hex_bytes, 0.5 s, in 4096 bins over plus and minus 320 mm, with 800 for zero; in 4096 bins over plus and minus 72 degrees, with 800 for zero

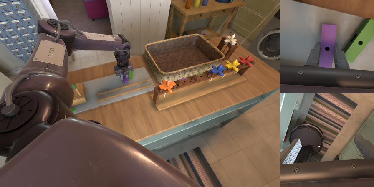R 554 366 61, 0 100 0, 80 0 -59, 110. L -113 630 589, -8 99 15, 89 0 46, 25. Base. Head 36 54. Camera 1541, 0 81 58, 100 0 0

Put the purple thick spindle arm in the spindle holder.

80080080080080080000084E800594800800800FF3800800800800800
